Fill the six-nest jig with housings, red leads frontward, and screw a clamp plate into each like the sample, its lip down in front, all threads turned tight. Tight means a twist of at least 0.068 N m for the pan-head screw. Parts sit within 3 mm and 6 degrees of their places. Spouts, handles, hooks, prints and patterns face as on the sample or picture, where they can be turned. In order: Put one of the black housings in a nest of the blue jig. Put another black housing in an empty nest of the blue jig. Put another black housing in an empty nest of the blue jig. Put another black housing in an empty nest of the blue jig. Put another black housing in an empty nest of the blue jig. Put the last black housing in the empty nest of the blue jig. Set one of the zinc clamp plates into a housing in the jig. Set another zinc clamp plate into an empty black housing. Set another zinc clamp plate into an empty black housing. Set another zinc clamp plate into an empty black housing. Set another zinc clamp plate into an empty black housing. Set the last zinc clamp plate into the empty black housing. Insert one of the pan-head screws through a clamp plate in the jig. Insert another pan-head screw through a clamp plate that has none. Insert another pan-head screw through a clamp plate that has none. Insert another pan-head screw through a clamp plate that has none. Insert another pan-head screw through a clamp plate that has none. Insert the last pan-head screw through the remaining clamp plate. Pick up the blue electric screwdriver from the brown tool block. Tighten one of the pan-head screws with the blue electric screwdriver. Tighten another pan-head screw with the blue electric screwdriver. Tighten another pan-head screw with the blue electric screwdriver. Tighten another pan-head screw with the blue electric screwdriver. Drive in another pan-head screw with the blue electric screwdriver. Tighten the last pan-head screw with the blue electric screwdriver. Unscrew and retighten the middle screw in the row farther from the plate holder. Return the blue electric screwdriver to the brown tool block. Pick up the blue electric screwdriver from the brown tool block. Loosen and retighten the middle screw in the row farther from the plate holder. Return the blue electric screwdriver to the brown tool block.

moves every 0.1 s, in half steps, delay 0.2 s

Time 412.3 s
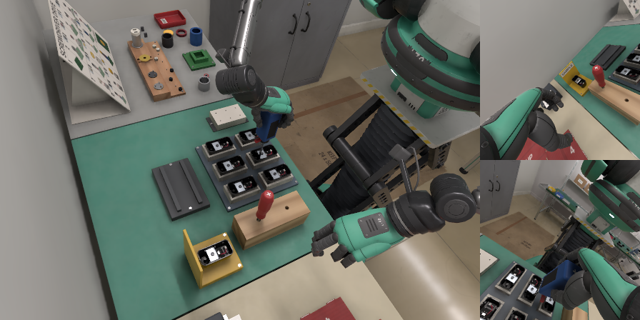C553 R535648395509599509589488545036t512521624i522571625m504573625r487566622l473567609e532577453 L562643309500600501598500519054t515488624i523419625m506419626r490460566l479460559e669575289

R507498504
R508498502
R508498502
hold
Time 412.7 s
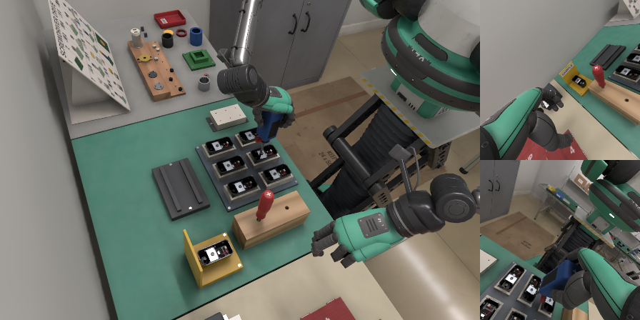C553 R536648395508599509589489545036t512521624i522571625m504573625r487566622l473567609e532577454 L562643309500600501598500519054t515488624i523419625m506419626r490460566l479460559e669575289

R507500504
hold
hold
R502498505499500497500
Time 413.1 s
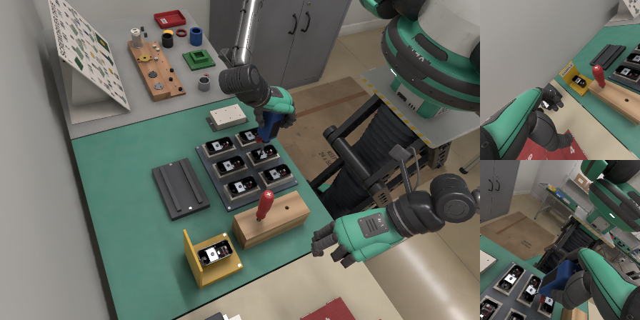C553 R536648395508599509589489545036t512521624i522571625m504573625r487566622l473567609e532577454 L562643309500600501598500519054t515488624i523419625m506419626r490460566l479460559e669575289

hold
hold
hold
R504500502
